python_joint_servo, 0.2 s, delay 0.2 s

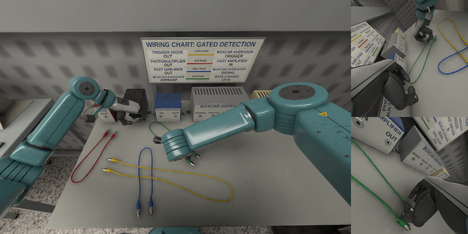R joints 91 9 -111 110 56 -106 144, 417 -75 12, -7 -8 -99, 76 -65 0, 7, tips 17 31 106, 18 63 107, 6 43 74. L joints 49 33 -29 98 71 -85 -36, 516 170 75, 0 0 -100, -31 95 0, 7, tips 17 -31 106, 18 -63 107, 6 -44 74. Torso joints 245. Base. Head 0 49. Camera 171 0 515, 65 0 -76, 0 -100 0
right.servo_j([1.584, 0.165, -1.946, 1.911, 0.978, -1.845, 2.510])
right.gripper.move(0.007)
right.move_thumb(0.017, 0.031, 0.106)
right.move_index(0.018, 0.063, 0.107)
right.move_middle(0.006, 0.043, 0.074)
left.servo_j([0.847, 0.576, -0.512, 1.704, 1.237, -1.484, -0.626])
left.gripper.move(0.007)
left.move_thumb(0.017, -0.031, 0.106)
left.move_index(0.018, -0.063, 0.107)
left.move_middle(0.006, -0.044, 0.074)
torso.move(0.245)
base.move(0.000, 0.000, 0.000)
head.move(0.000, 0.860)

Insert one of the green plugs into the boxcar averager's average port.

right.servo_j([1.553, 0.158, -1.968, 1.882, 0.944, -1.823, 2.512])
right.move_middle(0.006, 0.043, 0.075)
left.gripper.move(0.008)
left.move_middle(0.006, -0.044, 0.075)
